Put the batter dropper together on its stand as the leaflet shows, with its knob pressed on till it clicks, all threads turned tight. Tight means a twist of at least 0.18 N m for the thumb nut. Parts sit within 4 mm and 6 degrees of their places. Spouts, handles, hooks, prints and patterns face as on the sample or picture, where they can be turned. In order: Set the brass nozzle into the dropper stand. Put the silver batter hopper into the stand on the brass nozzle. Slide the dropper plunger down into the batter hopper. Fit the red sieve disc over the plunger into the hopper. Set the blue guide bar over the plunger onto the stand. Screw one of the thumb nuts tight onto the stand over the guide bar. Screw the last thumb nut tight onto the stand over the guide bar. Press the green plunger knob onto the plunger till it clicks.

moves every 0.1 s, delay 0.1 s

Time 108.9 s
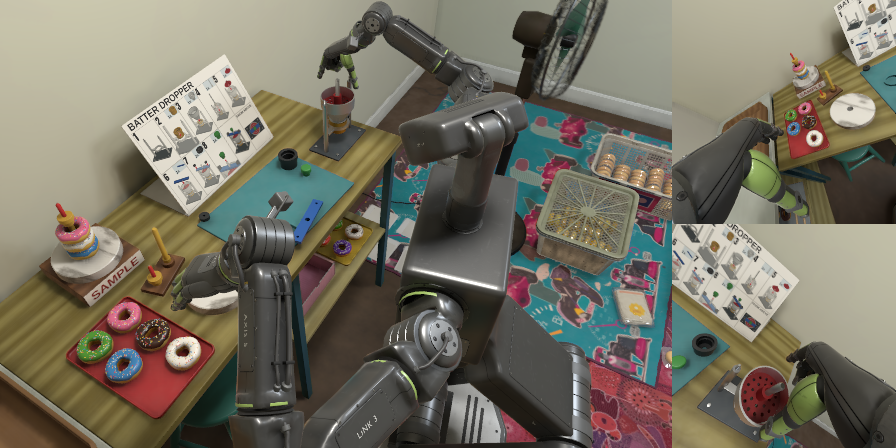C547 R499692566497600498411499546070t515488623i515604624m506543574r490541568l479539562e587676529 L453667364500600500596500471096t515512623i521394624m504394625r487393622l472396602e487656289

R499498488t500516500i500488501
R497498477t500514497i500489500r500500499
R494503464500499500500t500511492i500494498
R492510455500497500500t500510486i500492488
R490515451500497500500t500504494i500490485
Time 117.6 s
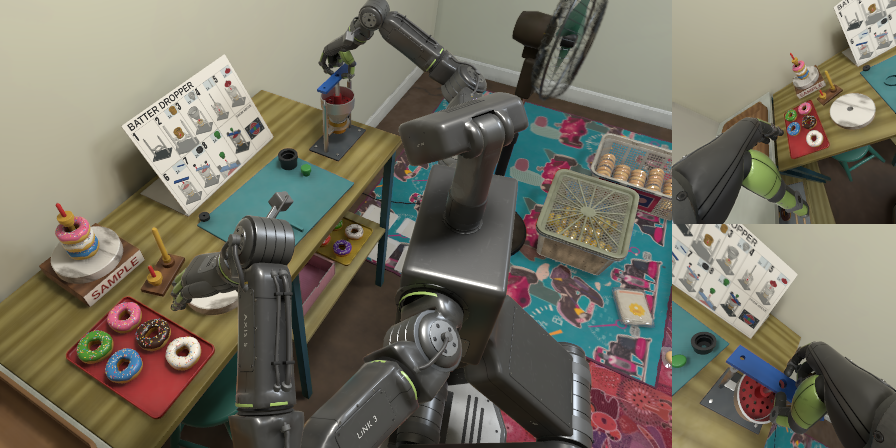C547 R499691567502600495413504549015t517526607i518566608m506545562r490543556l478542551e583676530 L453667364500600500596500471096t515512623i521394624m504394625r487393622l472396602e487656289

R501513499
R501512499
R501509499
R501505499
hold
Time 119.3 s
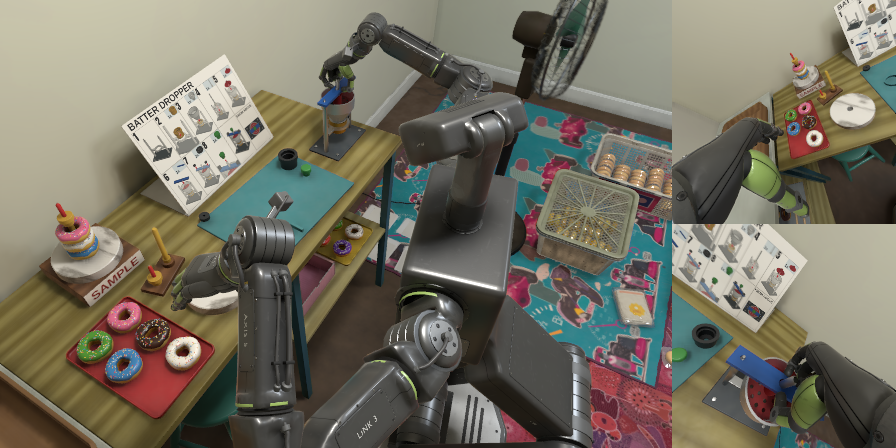C547 R499702567503600493413506549015t517526607i518566608m506545562r490543556l478542551e587677530 L453667364500600500596500471096t515512623i521394624m504394625r487393622l472396602e487656289

hold
hold
R501501499500498500500t499506497i501492497
R501501499500496500500t500502499i501497499
Rt500499500i500501500
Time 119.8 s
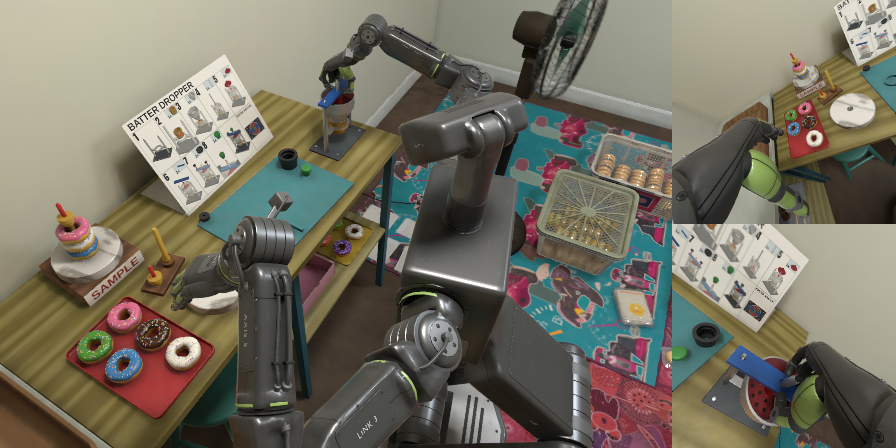C547 R499702567502600493412505548015t517526607i517566608m506545562r490543556l478542551e587676529 L453667364500600500596500471096t515512623i521394624m504394625r487393622l472396602e487656289

Rt500497500i500503500
Rt499495500i499505500
Rt498492500i499509499m500499504r500498504l500499501
Rt499496499i499506499m500499506r500499503l501498505
R502497499m500500506r500498507l500499504
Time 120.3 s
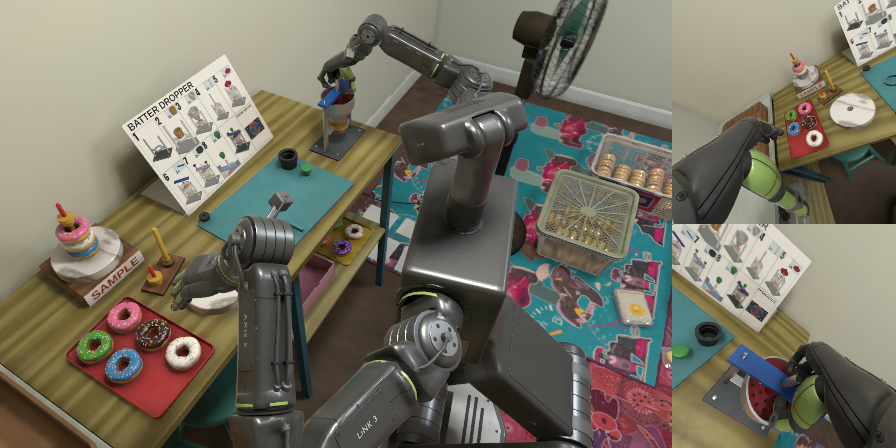C547 R499703567503600493412506546025t516519607i517574608m506545565r490542558l478541552e587677529 L453667364500600500596500471096t515512623i521394624m504394625r487393622l472396602e487656289

R501488499m500500506r500499504l500499503
R501479499m500499505r500500503l500500502
R501475498m500499504r500500502
R501477498r500500502l501500502e482499503
R501486499r500500502e486498502
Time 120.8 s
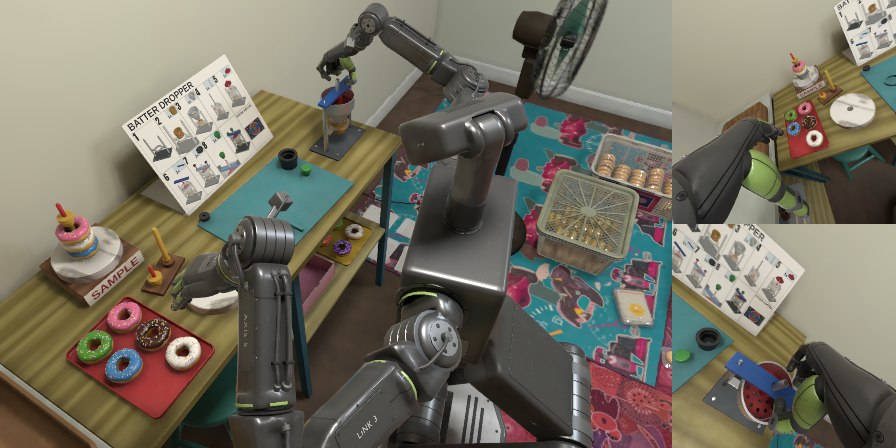C547 R499694567503600493411505546025t516519606i516575607m506544573r490541564l478540557e584677530 L453667364500600500596500471096t515512623i521394624m504394625r487393622l472396602e487656289

Rm500500501r500500502l500500502e489500501
Rr500499501
Rr500499501l500500501
Ri500500501
Rt501498505i500504507m500500505
Rt502491513i501514515m499503523
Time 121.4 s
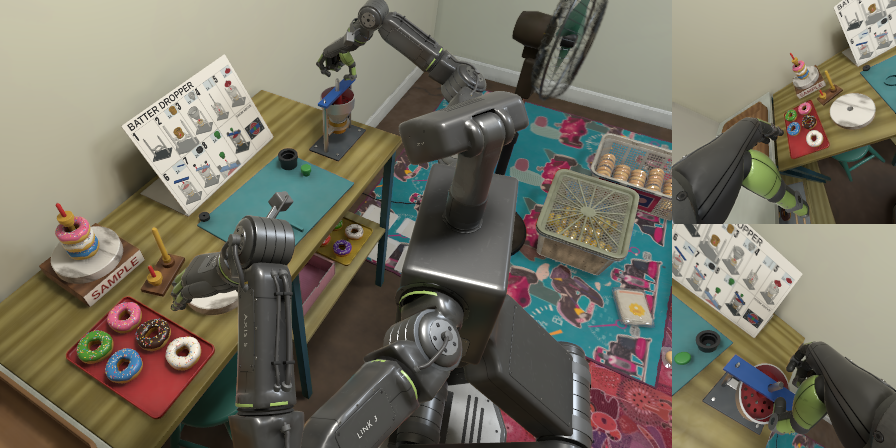C547 R499692567503600493411506546025t516519606i516575608m506544574r490540566l478539559e583676530 L453667364500600500596500471096t515512623i521394624m504394625r487393622l472396602e487656289

Rt500480517i503524515m499525543
Rt497474511i504521508m500557542
Rt500481503i506514501m501557524
Rt499491499m501533504
Rt500496499i503503500m501513499
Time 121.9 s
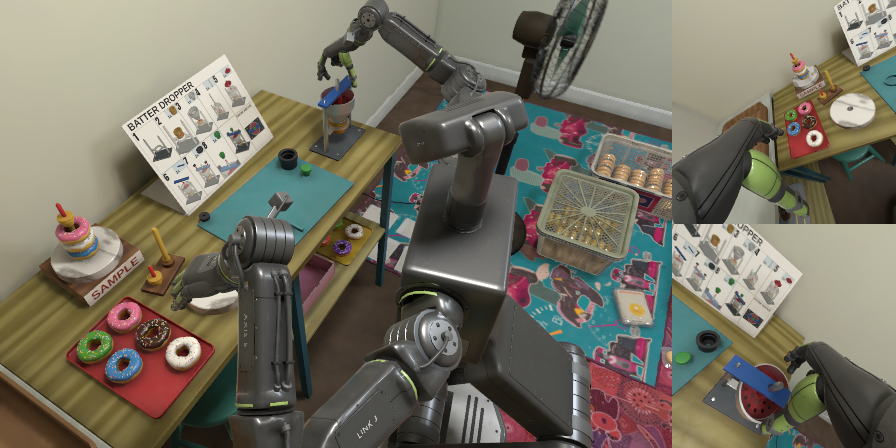C547 R499692567503600493411506546091t515492624i521603625m506593626r490540566l478539559e583676530 L453667364500600500596500471096t515512623i521394624m504394625r487393622l472396602e487656289

hold
hold
hold
hold
R494497492t500514501i500490500m500490500
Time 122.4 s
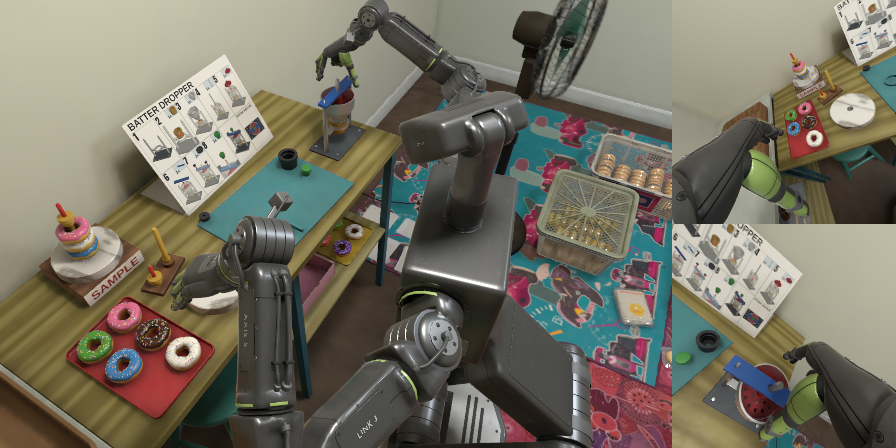C547 R499692567503600493411506546096t515488623i524604625m507606625r490540566l478539559e583676530 L453667364500600500596500471096t515512623i521394624m504394625r487393622l472396602e487656289

R486495483t500516501i500488500m500487500
R476497474500499500500t500514500i500488500m500488500e477500502 Le497500503
R469501467500498500500t499512500i500488500m500488500
R466504464501497501500i500488500m500488500
R465508462500497501500t500507500i500495500m500490500
